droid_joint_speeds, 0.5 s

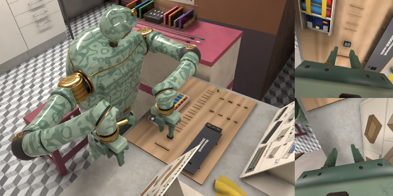R joints 116 70 -72 112 161 -145 -166, 470 -357 139, -1 1 -100, 100 -2 -1, 44. L joints 114 -7 -86 76 134 -116 31, 500 -105 56, -1 1 -100, 100 -1 -1, 37. Torso joints 153. Base. Camera 916 -653 851, -51 55 -66, 78 62 -8

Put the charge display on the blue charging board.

[0.00, 0.00, 0.00, 0.00, 0.00, 0.00, 0.00, 0.60, -0.01, 0.00, 0.00, -0.01, -0.03, 0.01, -0.01, 0.66, 0.000, 0.000, 0.000, 0.000]
